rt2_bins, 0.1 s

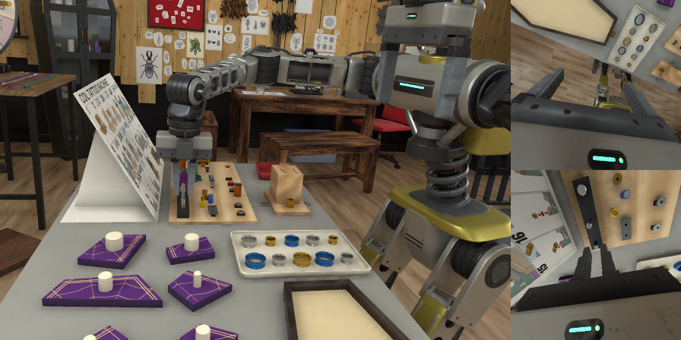R 564 -114 70, 0 0 -100, -98 18 0, 17. L 328 252 319, 0 0 -100, 0 -100 0, 110. Base. Camera 728 706 383, -35 -89 -30, -94 35 7

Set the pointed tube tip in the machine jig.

0 128 128 124 128 128 128 215 128 128 128 128 128 128 0 128 128 128
